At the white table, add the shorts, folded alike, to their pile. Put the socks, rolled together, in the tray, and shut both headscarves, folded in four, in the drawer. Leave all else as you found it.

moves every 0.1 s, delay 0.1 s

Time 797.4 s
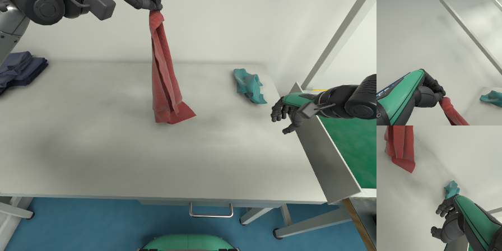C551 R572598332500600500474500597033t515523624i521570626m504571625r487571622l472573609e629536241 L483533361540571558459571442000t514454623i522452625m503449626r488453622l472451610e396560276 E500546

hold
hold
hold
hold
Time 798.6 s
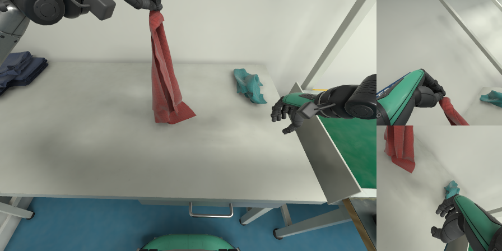C551 R572598332500600500474500597033t515523624i521570626m504571625r487571622l472573609e629536241 L483533361540571558459571442000t514454623i522452625m503449626r488453622l472451610e396560276 E500546

hold
hold
hold
hold
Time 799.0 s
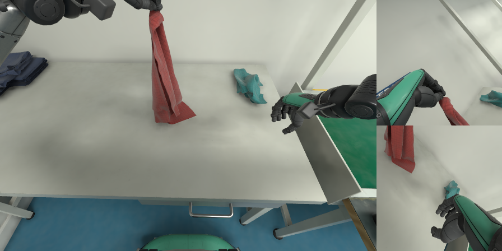C551 R572598332500600500474500597033t515523624i521570626m504571625r487571622l472573609e629536241 L483533361540571558459571442000t514454623i522452625m503449626r488453622l472451610e396560276 E500546

hold
hold
hold
hold
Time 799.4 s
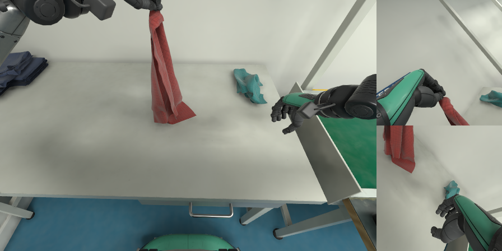C551 R572598332500600500474500597033t515523624i521570626m504571625r487571622l472573609e629536241 L483533361540571558459571442000t514454623i522452625m503449626r488453622l472451610e396560276 E500546

hold
hold
hold
hold
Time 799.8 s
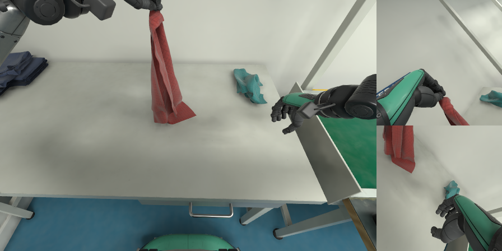C551 R572598332500600500474500597033t515523624i521570626m504571625r487571622l472573609e629536241 L483533361540571558459571442000t514454623i522452625m503449626r488453622l472451610e396560276 E500546

hold
hold
hold
hold
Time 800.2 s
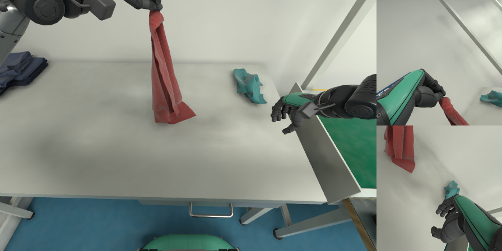C551 R572598332500600500474500597033t515523624i521570626m504571625r487571622l472573609e629536241 L483533361540571558459571442000t514454623i522452625m503449626r488453622l472451610e396560276 E500546

hold
hold
hold
Re499503498
hold
